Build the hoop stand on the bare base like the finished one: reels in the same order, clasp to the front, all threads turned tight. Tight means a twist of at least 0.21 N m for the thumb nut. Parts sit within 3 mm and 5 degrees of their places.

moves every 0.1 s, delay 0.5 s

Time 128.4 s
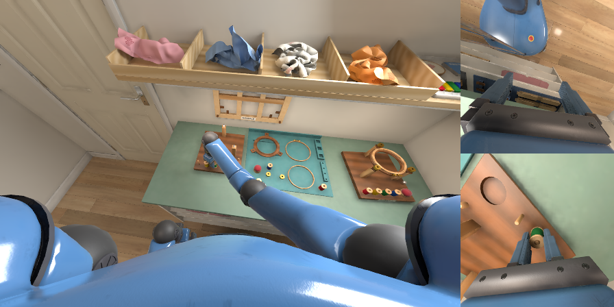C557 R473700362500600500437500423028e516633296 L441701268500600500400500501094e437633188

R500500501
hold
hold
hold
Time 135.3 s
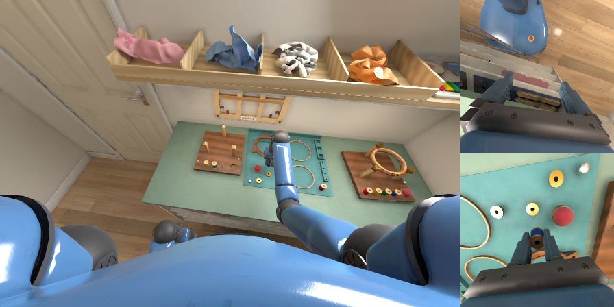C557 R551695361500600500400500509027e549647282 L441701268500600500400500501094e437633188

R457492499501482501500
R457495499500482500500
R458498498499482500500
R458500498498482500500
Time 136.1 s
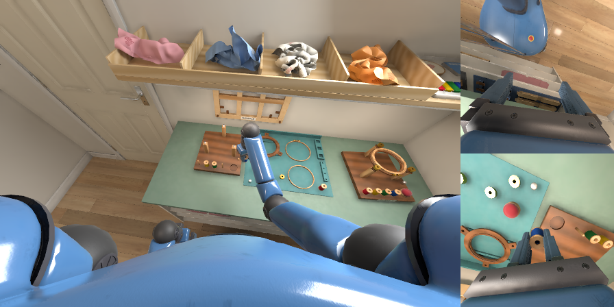C557 R514682361500600503410501457027e537645285 L441701268500600500400500501094e437633188

R472508499500488501500
R483507499500493500500
R491505500500497500500
hold
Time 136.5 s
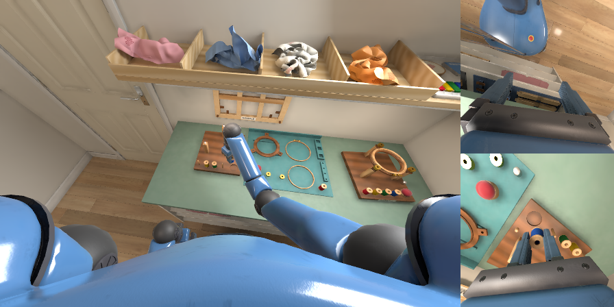C557 R496684360501600500425501433027e529642289 L441701268500600500400500501094e437633188

hold
hold
hold
R500500500
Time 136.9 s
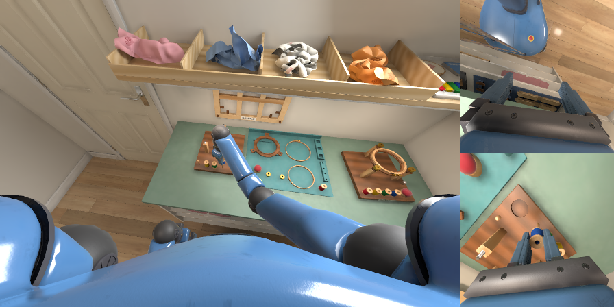C557 R485687360501600500436500423027e523639291 L441701268500600500400500501094e437633188

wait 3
R500502500500499500500
R500504500
R500505500
R500505500
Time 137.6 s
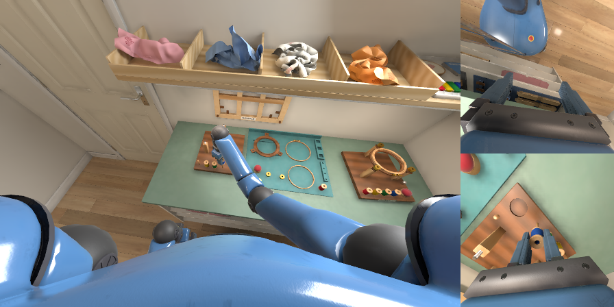C557 R485687360500600500436500423027e523639291 L441701268500600500400500501094e437633188

R500505500
R500505500
R500505499
R500505499
R500505500
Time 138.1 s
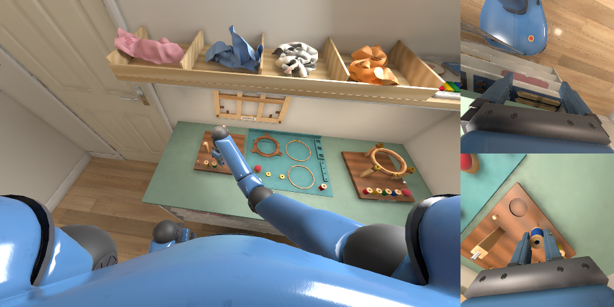C557 R485689360500600500437500422027e523639291 L441701268500600500400500501094e437633188

R500505500
R500505500
R500505500
R500505500
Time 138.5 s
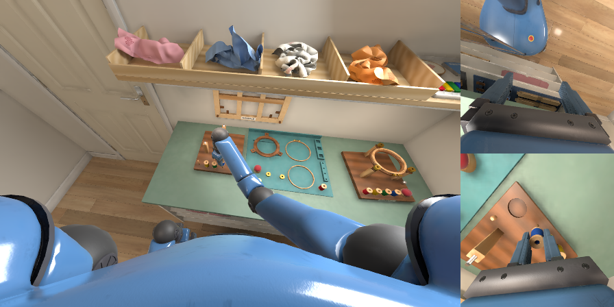C557 R485691360500600500437500422027e523639291 L441701268500600500400500501094e437633188

R500505500
R500505500
R500505500
R500505500
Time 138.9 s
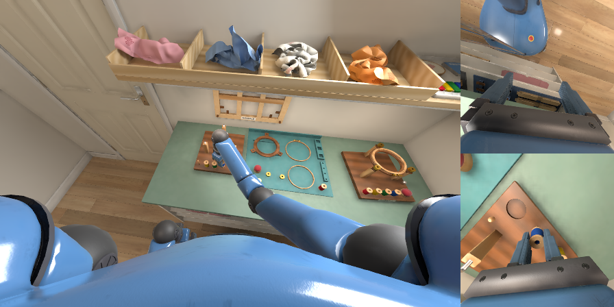C557 R485694360500600500437500422027e523639291 L441701268500600500400500501094e437633188

R500505500
R500505500
R500505500
R500505500
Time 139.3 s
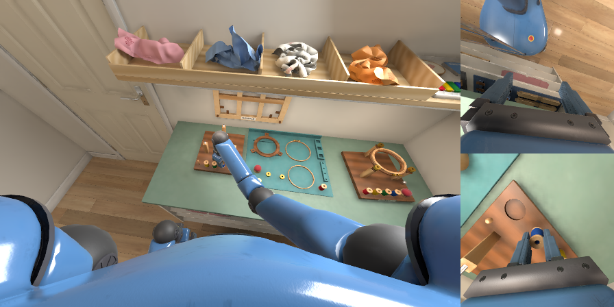C557 R485696360500600500437500422027e523639291 L441701268500600500400500501094e437633188

R500505500
R500505500
R500505500
hold
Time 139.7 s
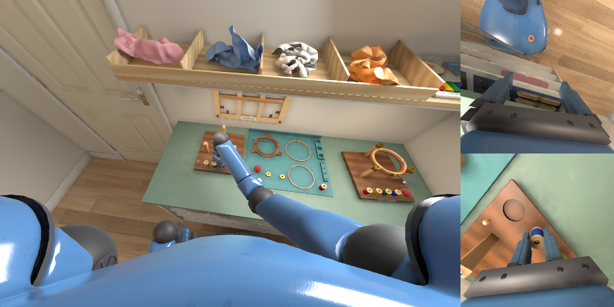C557 R484699360500600500437500422027e523639291 L441701268500600500400500501094e437633188

hold
hold
R501501500500500500510
hold
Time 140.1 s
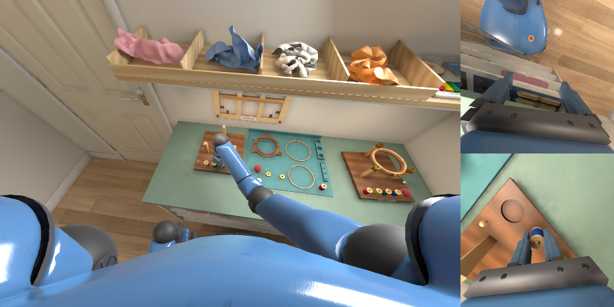C557 R484701360500600500437500422027e523639291 L441701268500600500400500501094e437633188

hold
hold
hold
hold
hold
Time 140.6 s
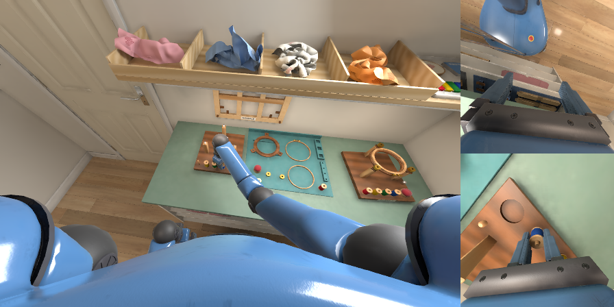C557 R484701360500600500437500422027e523639291 L441701268500600500400500501094e437633188

hold
R500490499500500500506
R502479499500501500500
R511475497500504500500
R523476495501508501500
R537483492501512501500
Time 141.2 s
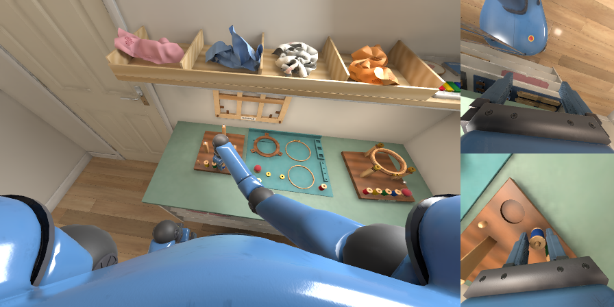C557 R485702360500600500437500422037e523639291 L441701268500600500400500501094e437633188

R547490489501515501500
R552496488501516501500
R552500488501517501500
R551502489501517501500
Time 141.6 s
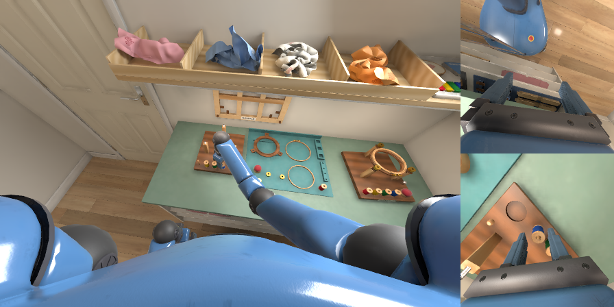C557 R487694360500600500435500424043e525640289 L441701268500600500400500501094e437633188

R551502489501516500500
R552502489501516500500
R552502489502517500500
R552503489502517500500
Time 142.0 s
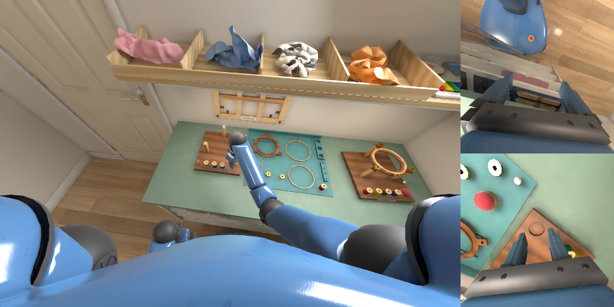C557 R505689355498600502421500439043e535647281 L441701268500600500400500501094e437633188

R552503489502517500500
R552502489502516500500
R551502489502516500500
R551502489501517499500
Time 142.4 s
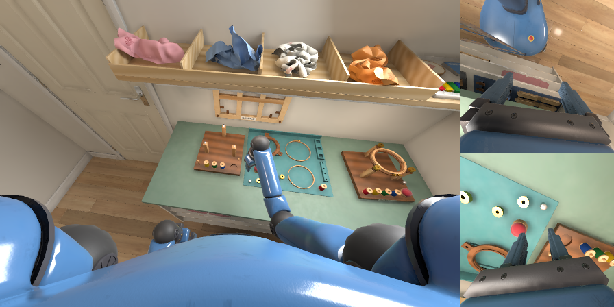C557 R528690350497600505408500461043e544651271 L441701268500600500400500501094e437633188

R552502489501517499500
R552502489502517499500
R552502489502517499500
R552502489502516499500
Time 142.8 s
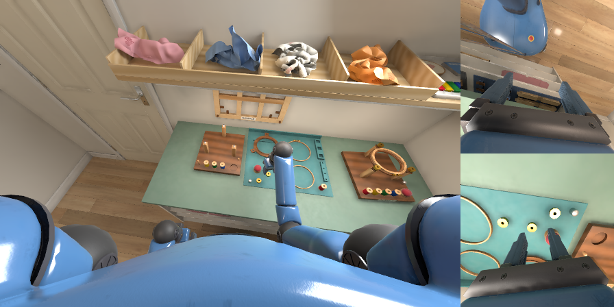C557 R551691345498600509401499486043e549653263 L441701268500600500400500501094e437633188

R553502489502516499500
R552502489502516499500
R552502490501516499500
R551502490501516499500
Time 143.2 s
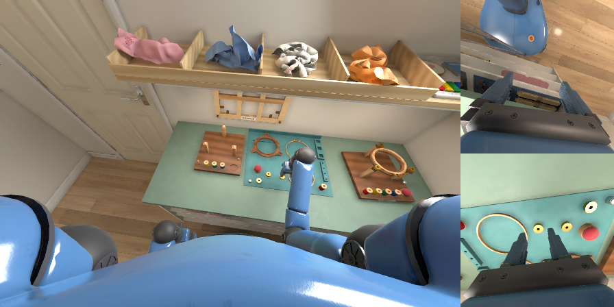C557 R574692339501599511401500512043e552654259 L441701268500600500400500501094e437633188

R549503490501516498500
R542504491501514498500
R534504493501511499500
R522504496501507499500
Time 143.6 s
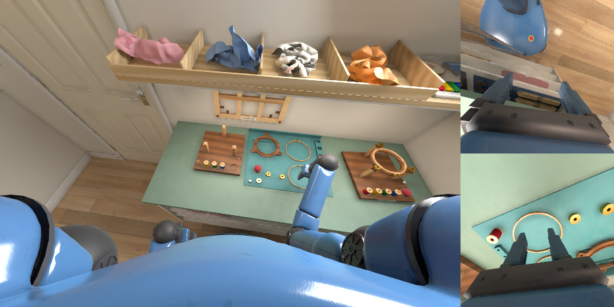C557 R597693334505599514407499536043e555653259 L441701268500600500400500501094e437633188

R511503498
R503501499500501499500
R500500500
hold
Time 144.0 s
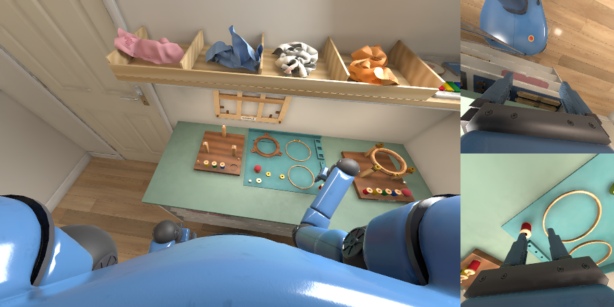C557 R618694329509599514418500557043e561652262 L441701268500600500400500501094e437633188

R500500500
hold
hold
R500508500
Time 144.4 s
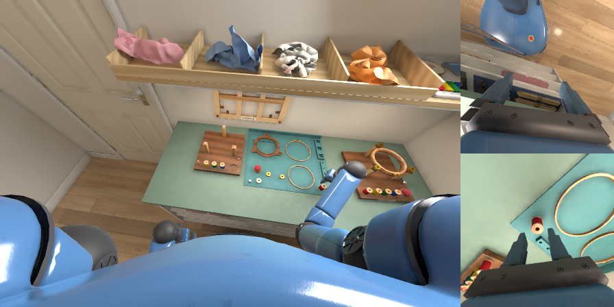C557 R624696328511598514422500562043e564652263 L441701268500600500400500501094e437633188

R500516500
R500519500
R500517500
R500514500
R500511500
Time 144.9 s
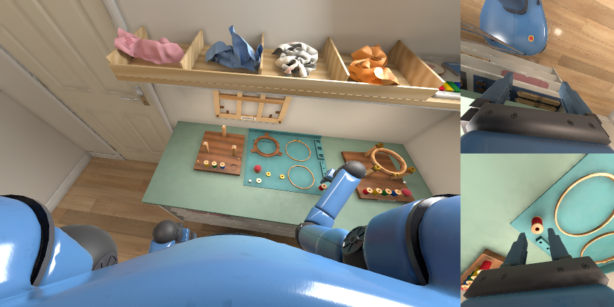C557 R624696328511598514422500563043e564652263 L441701268500600500400500501094e437633188

R500506500
hold
hold
R500499500500500500477
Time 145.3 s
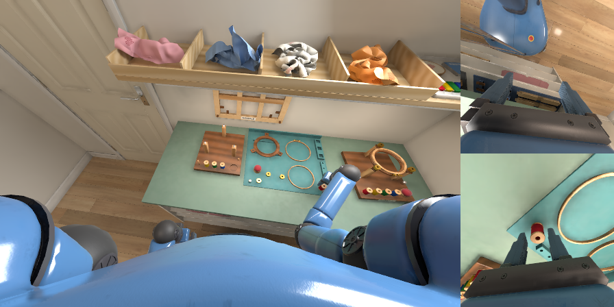C557 R624704328511598514422500563043e563652262 L441701268500600500400500501094e437633188

hold
R500500500
hold
hold
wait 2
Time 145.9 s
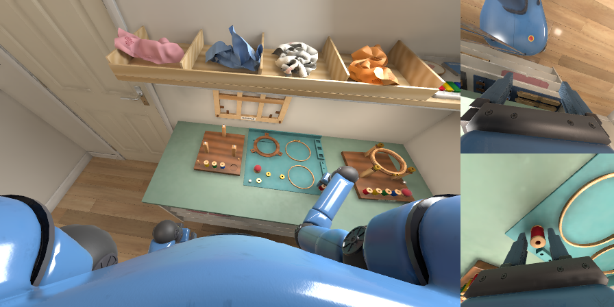C557 R624706328511598514422500562043e563652262 L441701268500600500400500501094e437633188

hold
R491492502500498500500
R481484504500495500500
R467482507500492500500
R454484510500489500500
R449486511500487500500
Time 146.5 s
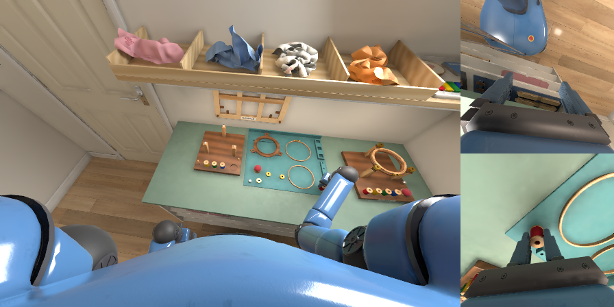C557 R624706328511598514422500563028e563652262 L441701268500600500400500501094e437633188

R448488511500486501500
R448489511500486501500
R448489511500487501500
R447489511500487501500
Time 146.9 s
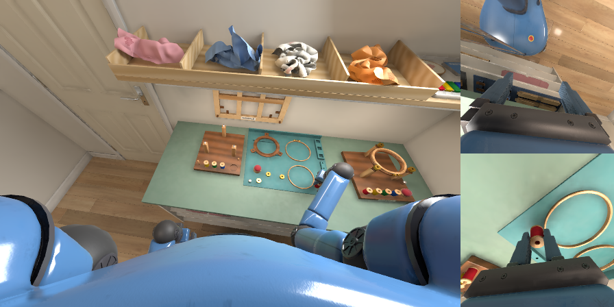C557 R613700330510598515417500555028e559653260 L441701268500600500400500501094e437633188

R447489512500486501500
R447490512500486501500
R447491512500487501500
R447492511500487500500
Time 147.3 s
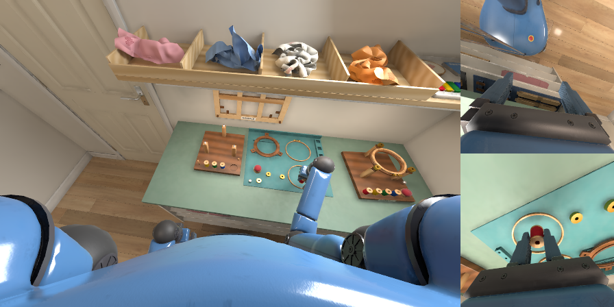C557 R591695335507598516407501537028e553654256 L441701268500600500400500501094e437633188

R446492511500486500500
R446493512500486501500
R446494512500486501500
R446495512500486501500
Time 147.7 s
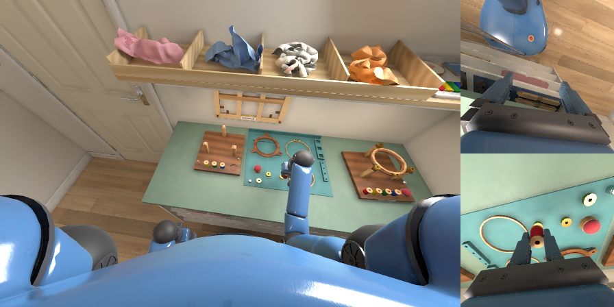C557 R568690341503598517401500517028e550654255 L441701268500600500400500501094e437633188

R446495512500486501500
R446495512500486501500
R446496511500486501500
R446497511501487501500
